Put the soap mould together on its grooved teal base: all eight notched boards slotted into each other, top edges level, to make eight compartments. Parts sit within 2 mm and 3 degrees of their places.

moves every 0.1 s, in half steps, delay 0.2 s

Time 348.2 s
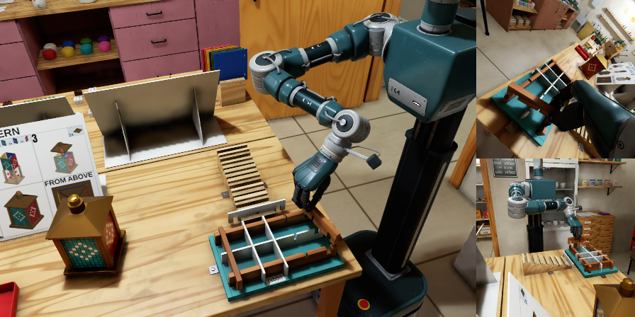C541 R543686419496600501411497454007t515535624i523557626m506558625r490543556l478542551e521636502

R506508498500514500500
R504508500
R502506500
R502504498502500502500
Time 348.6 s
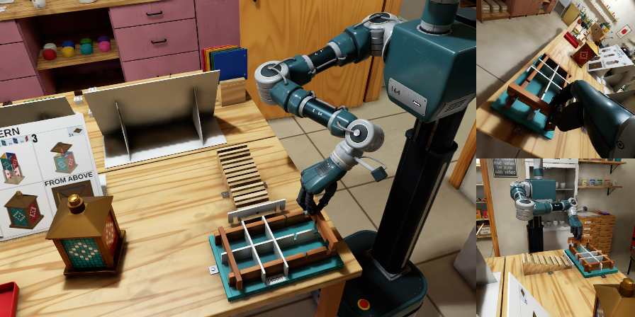C541 R546688418497600501404497471007t515535624i523557626m506558625r490543556l478542551e524639493

R502504498
R504502500
hold
hold
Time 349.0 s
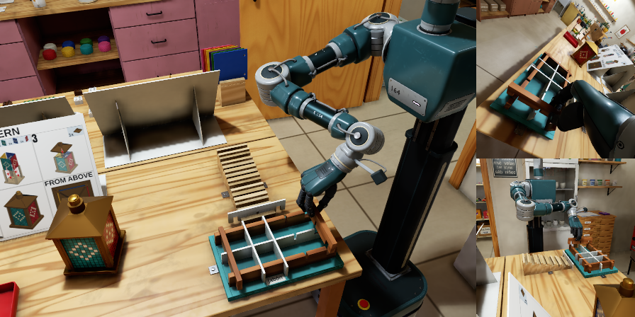C541 R546689418496600502404497471007t515535624i523557626m506558625r490543556l478542551e525640493

hold
R502504500494500496500
R500508500490500492500
R500510502
R500514502498500498500
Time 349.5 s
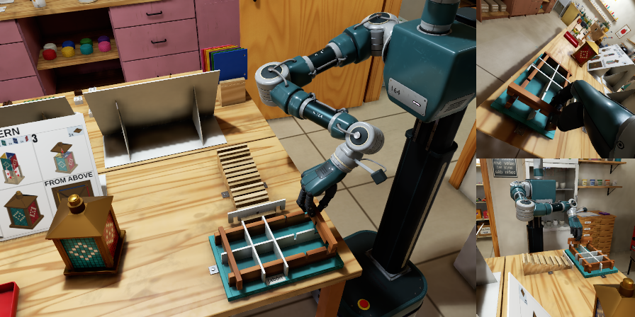C541 R546690418497600501404497471007t515535624i523557626m506558625r490543556l478542551e524640494

R504518498
R504520498
R502518500
R502514500
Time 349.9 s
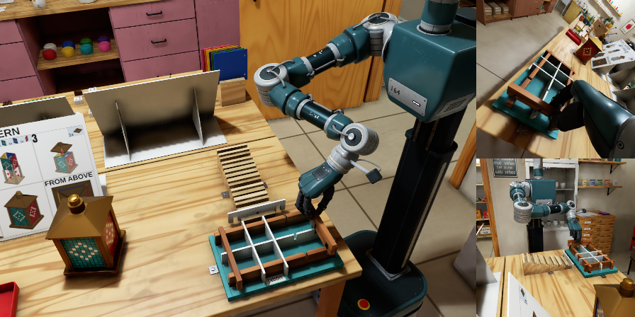C541 R546693418500600498404499471007t514535624i523557626m506558625r490543556l478542551e524643496

R502510500498500500500
R504510500
R502508500498500500500
R502508500498500500500
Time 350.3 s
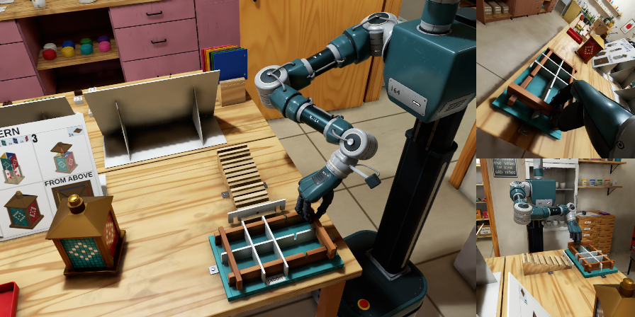C541 R546696418500600497404499471007t514535624i523557626m506558625r490543556l478542551e525645497

hold
hold
hold
R502504500498500500500e498498504
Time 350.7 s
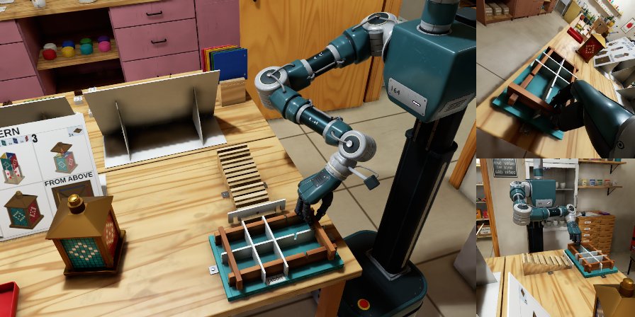C541 R546698418500600496404499471007t515535624i523557626m506558625r490543556l478542551e525646498

R502512500496500498500i498489496m500493497e498502508
R502516500
R502516500
R502512498
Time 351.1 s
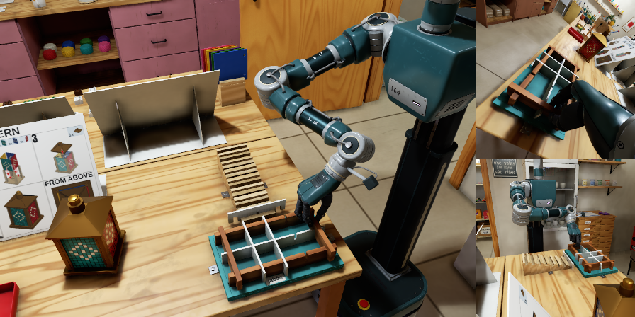C541 R546700418501600494404499471007t515535624i523557626m506558625r490543556l478542551e525646498

R502508498t501513496i499492497m500495498
Rt500504499i500497499m500498499
R504502500t500499500i500501500m500501500
Rt500499500i500501500m500502500
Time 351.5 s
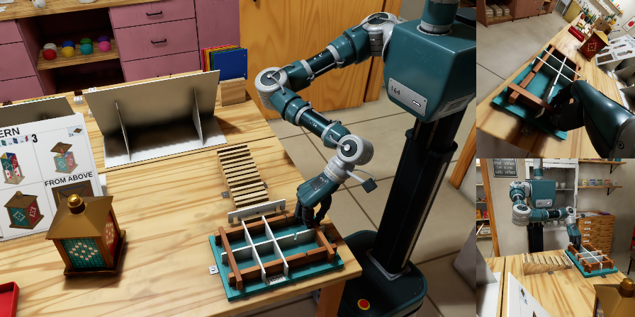C541 R546701418501600494404499471007t514535624i523557626m506558625r490543556l478542551e525647499

R504500498t500499500i499502500m500502500
Rt500498500i499502500m500502500
R502494500t500496500i499504500m500504500
R502484500i500504500r500499501l500500501
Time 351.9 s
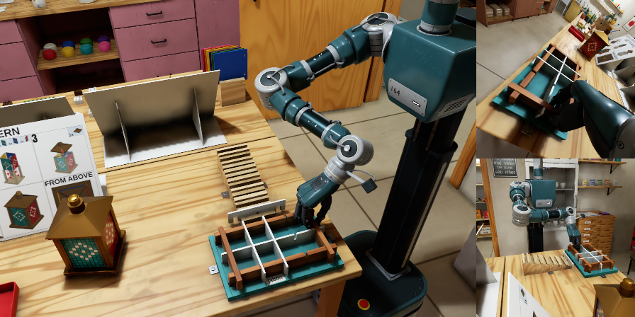C541 R546702418501600494404499471012t514533624i523559626m506560625r490543556l478542551e525647499

R500472500t501498500i501504500r500498504l500499504
R494458502l500499503
R482450508500498502500r500498506l501498505e486468514
R466466513500482502500m500501500r500500504l501500503e477464544
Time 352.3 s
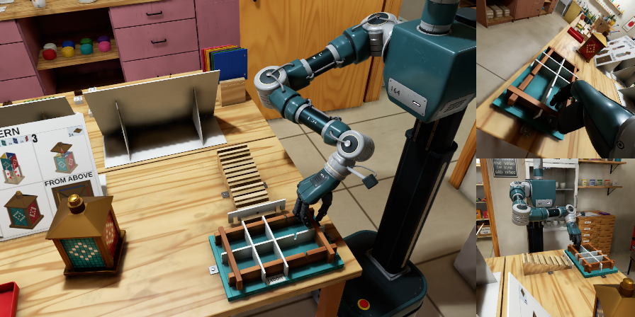C541 R545697418501600494404499471019t515530624i523564626m506564625r490542558l478541553e525646499

R454490517500464500500t500502500i500496499m500498500r500499506l501499505e477468568
R448502519502450502500i500497499m500499500
R448504519502440502500t501508498i500495499m500497499r500500501l500499501
R448506519502436502500t500501500i500501500m500500501r500500501l500500501
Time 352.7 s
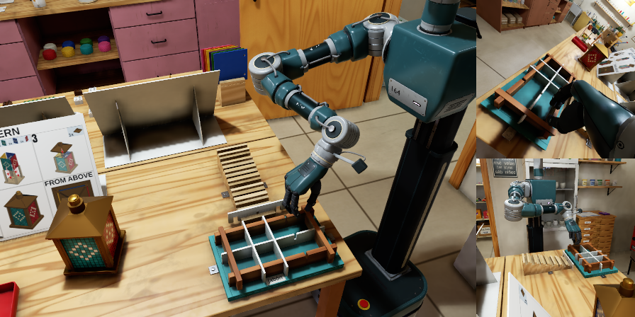C541 R537692421501600495411499454017t515531624i524563625m506563625r490540565l479539558e520639507

R448504517500436502500t500505499i500498500m500498500r500500499l500500499e492466582
R448506517500436502500t499498501i500500501m500499500r500500501l500500501
R448506517502436502500t500502500i500498500m500498499r499500500l501500500
R450506517502438502500t501508497i499495498m500495498r500500498l500500498
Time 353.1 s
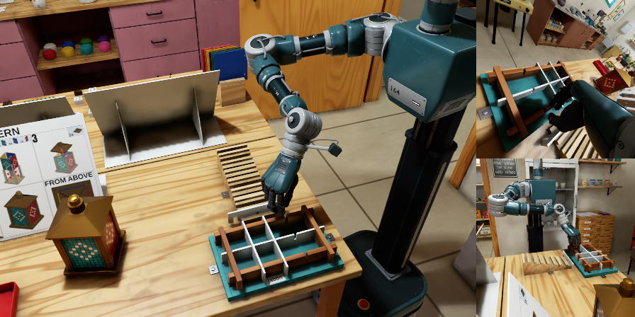C541 R525693426502600498441499419011t515535623i524561625m506561625r490540566l479539559e518633525

R452506515500442502500t500499501i501500500m500500501r499500500l501500500e498460518
R454506515500446502500i500502500r500500501l500500501
R454504513500448502500i500503501
R458506513502448502500
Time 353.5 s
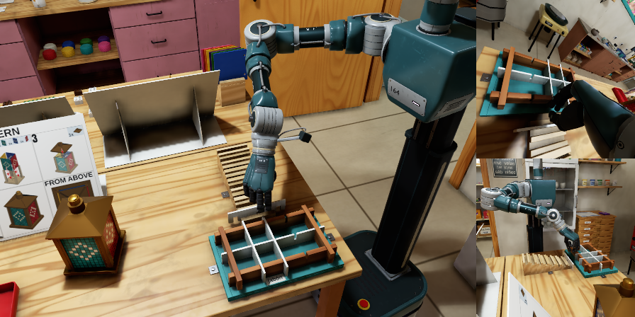C541 R514695430502600500483500402007t515537623i524559625m506559625r490540565l479539559e517625533

R468510511502450502500
R478510508500456502500
R490510504500470502500
R498506500500484502500
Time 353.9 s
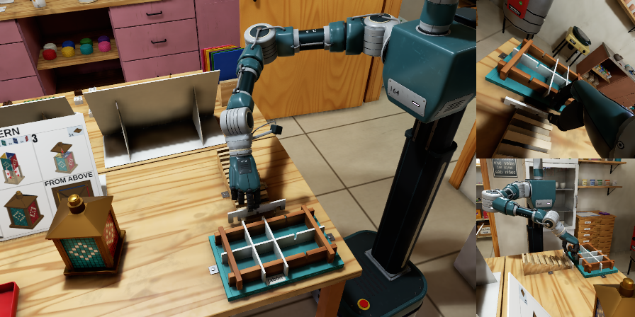C541 R505697433501600502520501402012t515534625i523561625m506560626r490540566l479539560e518627532

hold
R502500500500498500500
hold
hold
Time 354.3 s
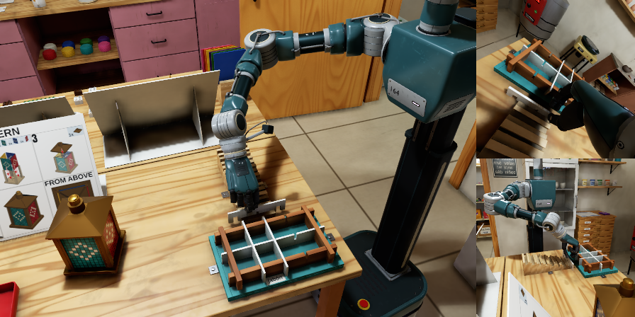C541 R504698433501600501530501405012t515534625i523561625m506560626r490540566l479539560e518631530

R504510500
R504520500
R502524500
R502522500t500505500i500497500m500497500
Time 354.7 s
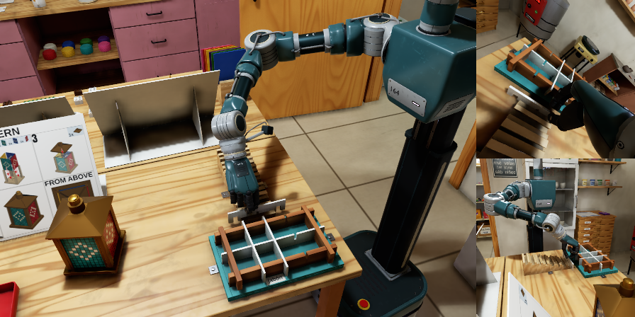C541 R504700433501600501530501405012t515534625i523561625m506560626r490540566l479539560e518632530

R504514500t500507500i500495500m500494500
R504506500i500495500
Rt500506500i500495500m500494500
Rt500503499i500498500m500499499
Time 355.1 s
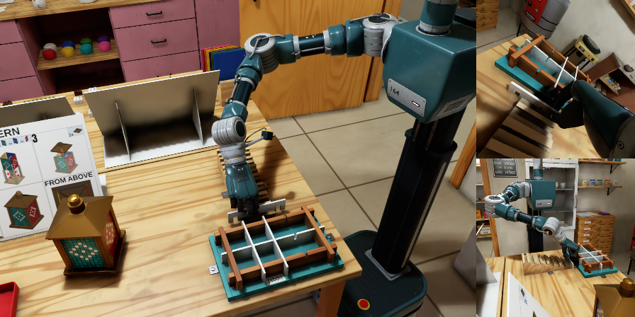C541 R504704433501600501530501405004t515538625i523557626m506557626r490540566l479539560e518634530

Rt501509497i500497499m500497498r500500499l500500499
Rt502515494i499495497m499494496r500500497l500500497
Rt502518493i498493497m499491496l501500497
Ri498492497r500500497
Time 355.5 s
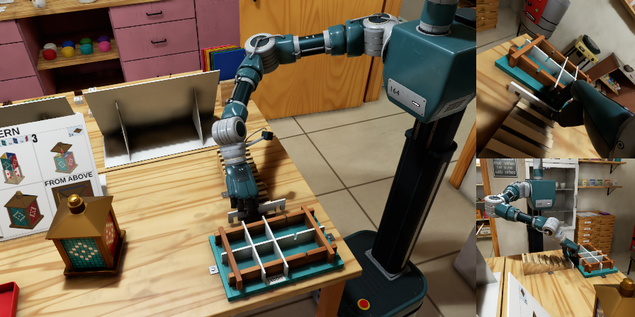C541 R504704433501600501530501405001t515540625i524556626m507556626r490540566l478539559e518634530

R504496498r500500497l501501497
R502490498
R502476498r500500497l500500498e498484500
R504462500500504500500r500501497l500500498e496476502
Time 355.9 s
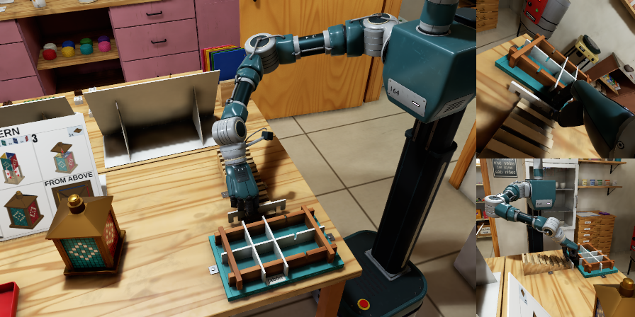C541 R504704433501600501530501405000t515541624i523556625m506555626r490540562l479540555e518634530

R510446496500520500500e496460514
R516436492500536502500r500501498l500501498
R524446484500546502500
R532468481500552502500r500501498
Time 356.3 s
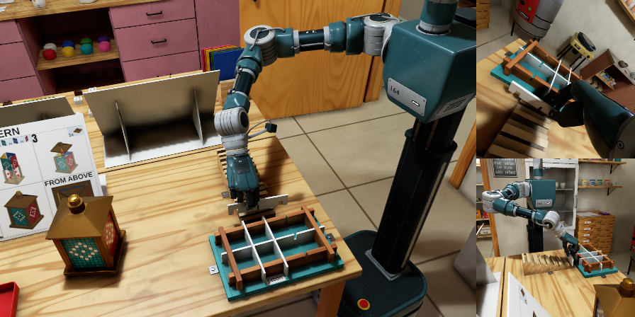C541 R505695433501600501521501402000t515541625i523556625m506555626r490541558l479540553e518629532

R538484477498554502500
R542490475498554502500l500501499
R543494473498556500500r499501499
R543494471498562502500
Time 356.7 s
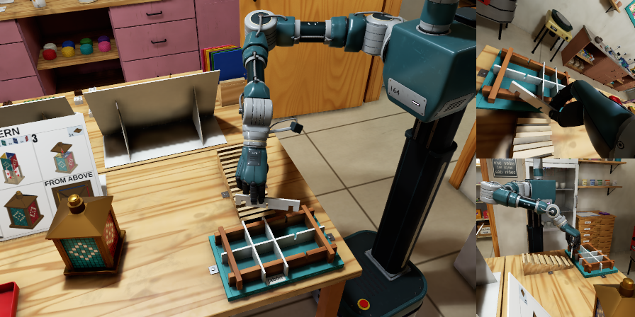C541 R511688428499600501483501402000t515541624i523556625m506555626r490542557l478541552e517618532

R543494469498564502500
R545492467498564502500e503562436
R545494469498564502500e507556422
R545498471498566502500e512528408
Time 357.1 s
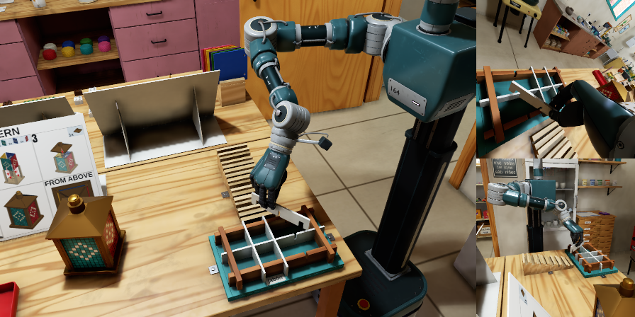C541 R519687422497600500441498419000t515541624i523556625m506555626r490542556l478542551e516619524

R543498471500562504500e516520406
R538504475500554502500e522520410
R530508481500542502500
R518508488502528502500
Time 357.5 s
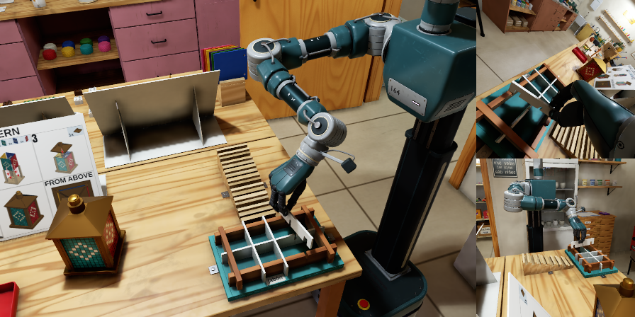C541 R528686416495600500411496454000t515541624i523556625m506555626r490542556l478542551e519628506

R510508496502516500500
R504508498
R502506500
R502504500
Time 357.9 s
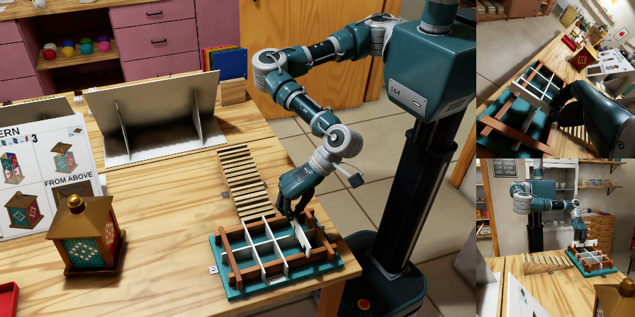C541 R531688414494600502404495471000t515541624i523556625m506555626r490542556l478542551e522631495

R504504500
hold
hold
R502500498
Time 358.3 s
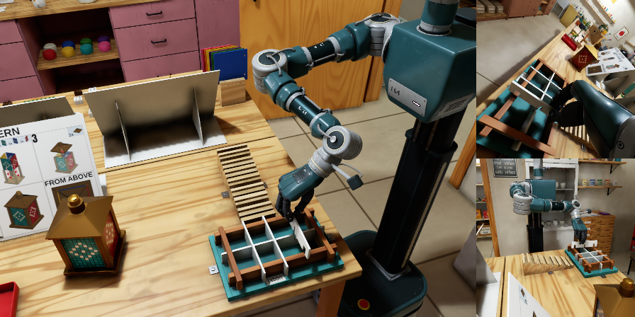C541 R531689414494600502404495471000t515541624i523556625m506555626r490542556l478542551e522631495

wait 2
R504504500500496498500
R504508500500494498500
R502510500
R502512500
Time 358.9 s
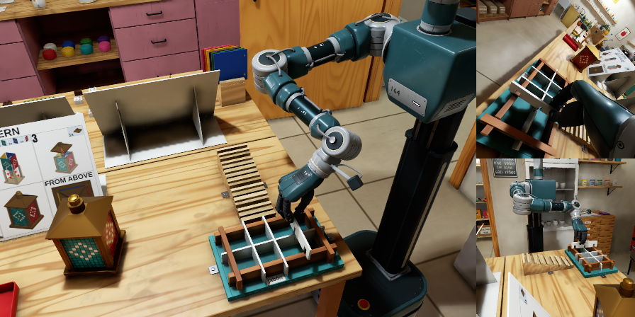C541 R532690414495600502405496469000t515541624i523556625m506555626r490542556l478542551e522632495

R502518500
R502520500
R502518500
R502514500
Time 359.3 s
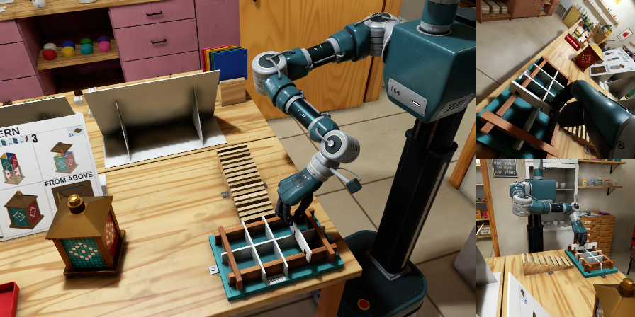C541 R531693414495600501405496468000t515541624i523556625m506555626r490542556l478542551e522633496

R502510498498500500500
R502508498
R502508500498500498500
R502508500498500498500
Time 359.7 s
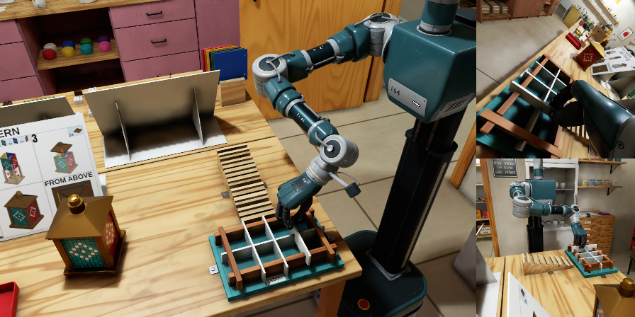C541 R531696414495600501405496468000t515541624i523556625m506555626r490542556l478542551e522635496

R502504500498500500500
hold
hold
R502506500
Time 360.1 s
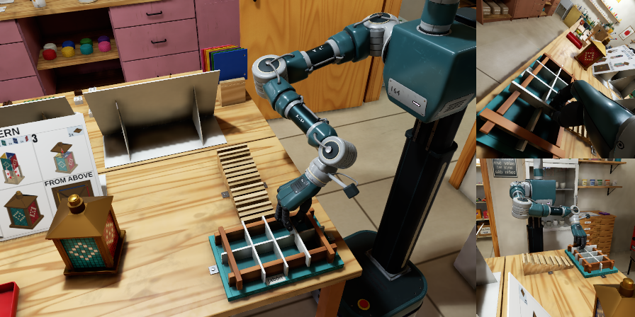C541 R531697414496600500405496468000t515541625i523556625m506555626r490542556l478542551e522637497

R502510500498500500500
R502514500t501516494i498491496r500501500
R504514500e502502498
R504512500
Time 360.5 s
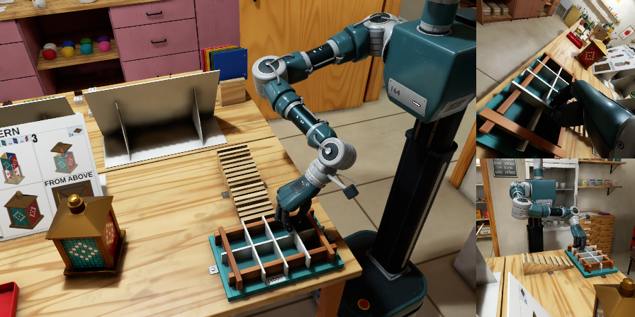C541 R531699414496600499405496468000t515541625i523556625m506555626r490542556l478542551e522637498

R502508498t501512496i499494498m499494497
Rt500504499i500498499m500498499
R504500500t500499500i500501500m500501500
Rt500499500i500501500m500501500
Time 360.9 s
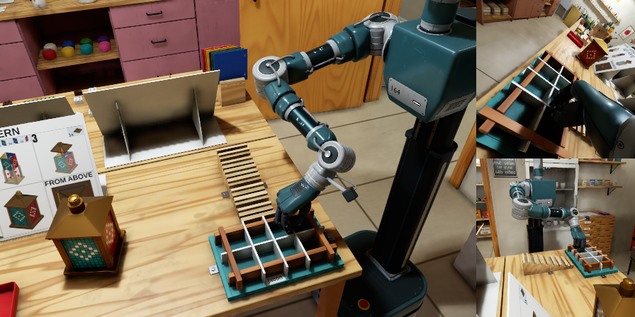C541 R531701414496600498405496468000t515540625i523556625m506555625r490543556l478542551e523638497

Rt500498500i500502500m500502500
R502498498t500498500i500502500m500502500
R502494500t500493500i500505500m500505500r500499501l500499501
R504484500r500500503l500500503
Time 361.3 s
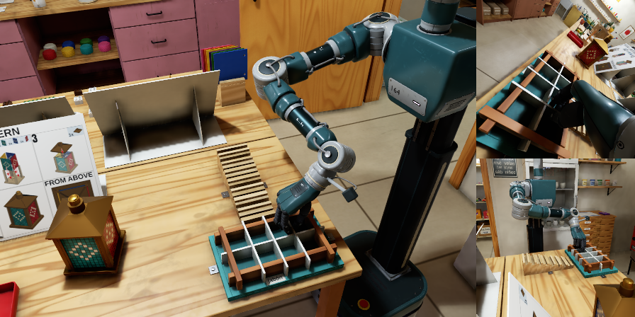C541 R531701414496600499405496468005t514538625i523558625m506557626r490543556l478542551e523638497

R504470500i500502500r500499504l500499503
R504446500r500499503l501498506
R510426502i500501500m500501499r500497504e492458498
R530416507t501493499i500507500m500507499r500498504l500500503
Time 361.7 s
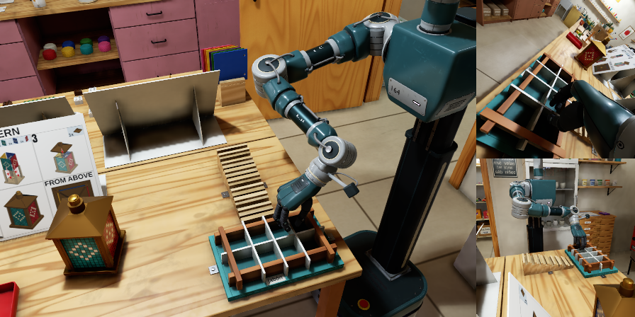C541 R532696414496600499405496468015t514531625i523562625m506562626r490542560l478541554e522637498

R548418513t501488499i500512500m500512500l500500502
R556428515r500500502
R554442515t500494500r500500502e502472484
R542460513m500502500l501500501e504462482
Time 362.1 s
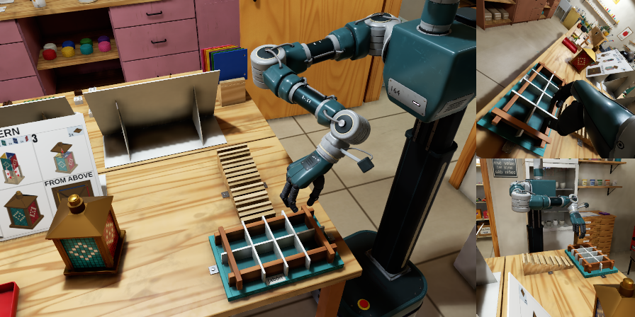C541 R538679416496600498405496468033t515523624i523571625m506571625r490540564l478539559e521628497

R530474509e502460488
R516486502e502472492
hold
hold
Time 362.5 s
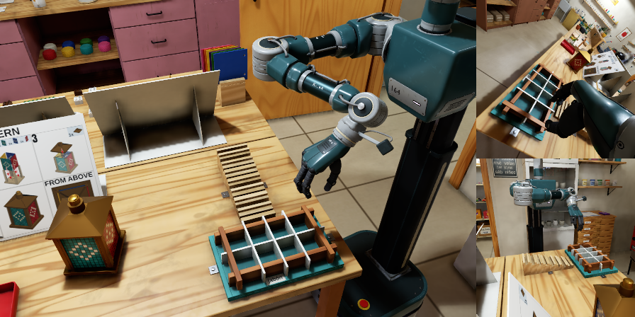C541 R546671418496600498405496468040t515519624i523574625m506574625r490540566l479539560e521621494

hold
hold
hold
hold
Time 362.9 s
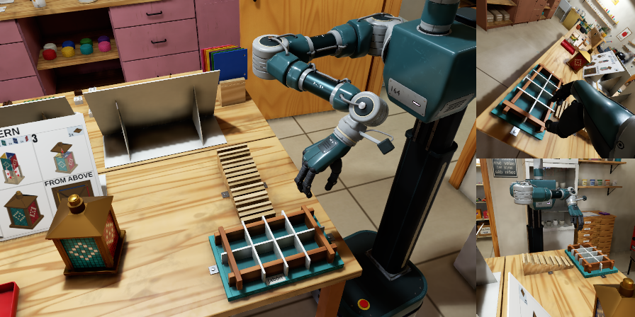C541 R546671418496600499405496468040t515519624i523574625m506574625r490540566l479539560e521619493

hold
hold
hold
R504500500
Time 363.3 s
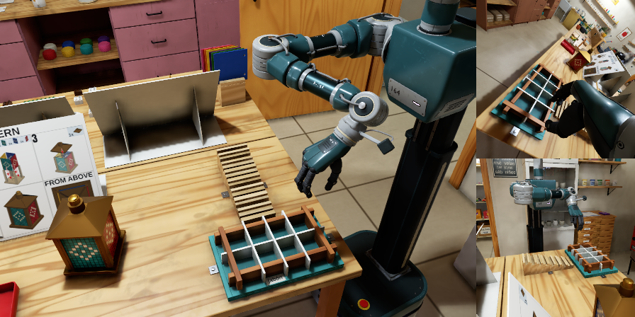C541 R546671418496600499405496468040t515519624i523574625m506574625r490540566l479539560e521619493

hold
hold
hold
hold
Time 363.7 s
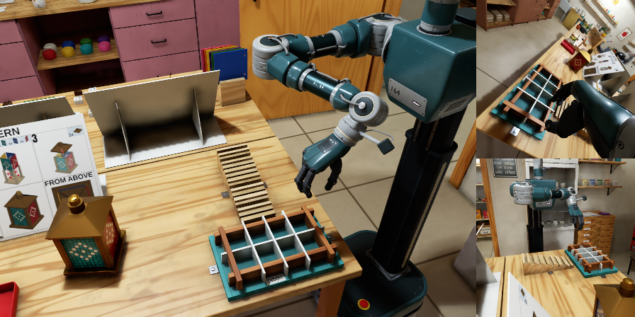C541 R546671418496600499405496468040t515519624i523574625m506574625r490540566l479539560e521619493

done
